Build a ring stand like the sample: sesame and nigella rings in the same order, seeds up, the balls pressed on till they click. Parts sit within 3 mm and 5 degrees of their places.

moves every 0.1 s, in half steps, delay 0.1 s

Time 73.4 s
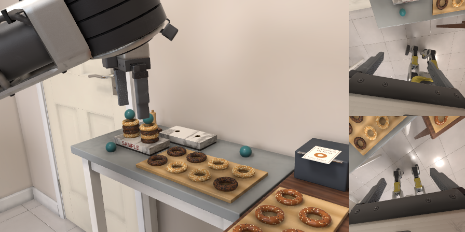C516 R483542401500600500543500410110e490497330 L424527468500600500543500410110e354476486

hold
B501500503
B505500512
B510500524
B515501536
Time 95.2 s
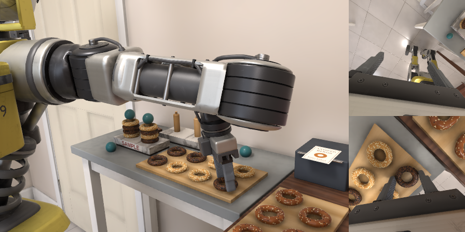C516 R531596422514599502518500402058e530526351 L382527501500600500592500461110e317475468

hold
R500500500500500500496
hold
hold
R501470507500496500500
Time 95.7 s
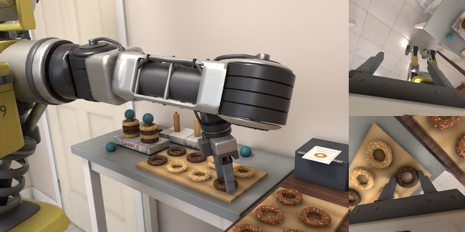C516 R531596422514599502518500402054e530526351 L382527501500600500592500461110e317475468

R498442520500492500500
R492438548500488500500
R488448580500486500500
R486460600500484500500
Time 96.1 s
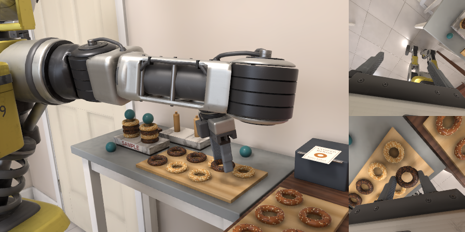C516 R529583432514599504526500404054e536524360 L382527501500600500592500461110e317475468

R485470606500484500500
R485476606500486500500
R485478606502486501500e521466612
R484480608502486501500
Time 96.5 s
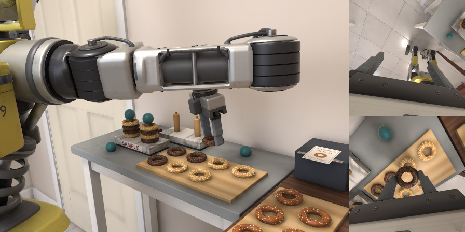C516 R526578456513599505537500407054e544518386 L382527501500600500592500461110e317475468

R484478608501486498500
R484480608500484500500
R485480606502484501500
R485480606502486501500
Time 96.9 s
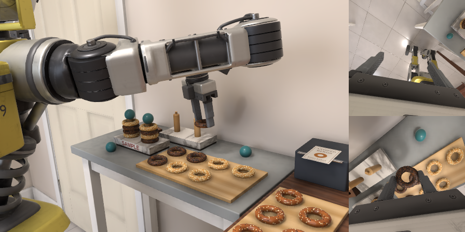C516 R523573480512599506547500412054e543512410 L382527501500600500592500461110e317475468

R485484601501486498500e472482589
R488490585501484498500
R491494561502486501500
R497498530502492501500
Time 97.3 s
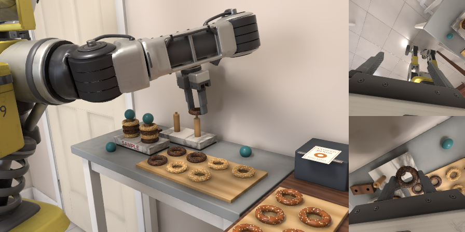C516 R520570499511599507557500418054e537510426 L382527501500600500592500461110e317475468

R500500509
hold
hold
R503520499
R504540497
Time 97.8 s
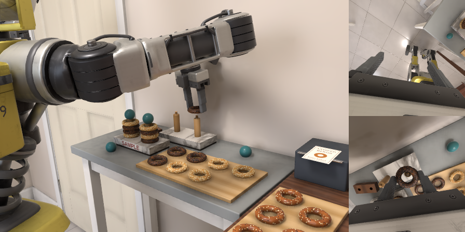C516 R520571500511599508558500418054e537511427 L382527501500600500592500461110e317475468

R501554498
R500564500
R500568500
R500564500
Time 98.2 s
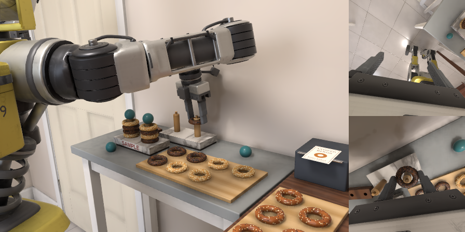C516 R520584500511599508558500418054e537517428 L382527501500600500592500461110e317475468

R500542500
R500520500500500500511
hold
hold
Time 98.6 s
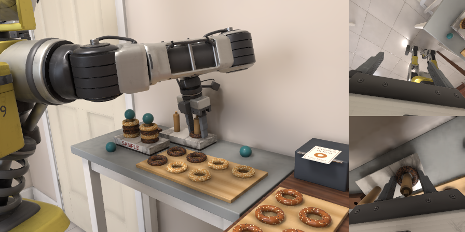C516 R520591500511599508558500418065e537519429 L382527501500600500592500461110e317475468

R500500500
hold
hold
R501472498501502498500
R501442498501506498500
